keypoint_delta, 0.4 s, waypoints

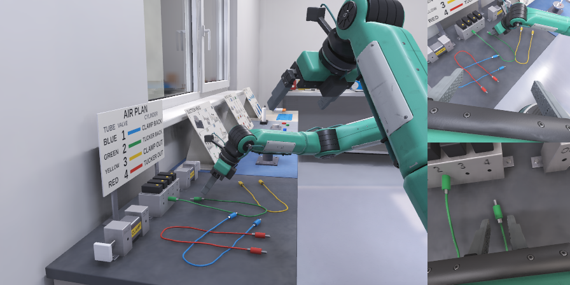R -28 384 1058, -56 82 10, 18 0 98, 28. L 170 65 674, -30 65 70, 93 4 36, 110. Camera 430, 0 21 98, 100 1 0

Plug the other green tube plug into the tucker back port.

R481530509503500487494500488 L500500500500500500500500500
